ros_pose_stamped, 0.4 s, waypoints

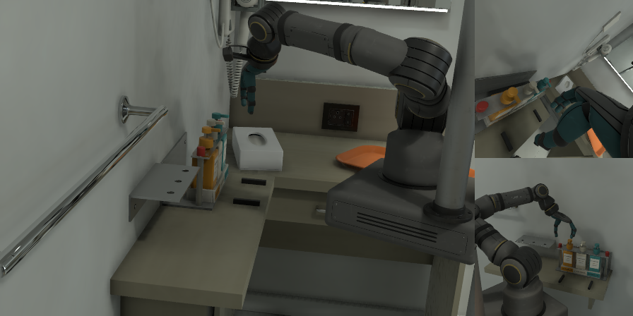R 393 143 228, 0 0 -100, 65 -76 0, 53, tips 13 7 105, 18 72 105, 4 72 105. Base. Camera -360 1397 571, 50 -81 -30, -84 -54 5
pose: {position: {x: 0.3932, y: 0.1434, z: 0.2276}, orientation: {x: 0.938, y: 0.347, z: -0.001, w: 0.001}}
gripper: {position: 0.0527}
thumb: {thumb_x: 0.0128, thumb_y: 0.0067, thumb_z: 0.1048}
index: {index_x: 0.0177, index_y: 0.0718, index_z: 0.1055}
middle: {middle_x: 0.0036, middle_y: 0.0722, middle_z: 0.1053}
base: {forward: 0.0000, left: 0.0000, turn_left: 0.000}

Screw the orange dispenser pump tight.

finished: true
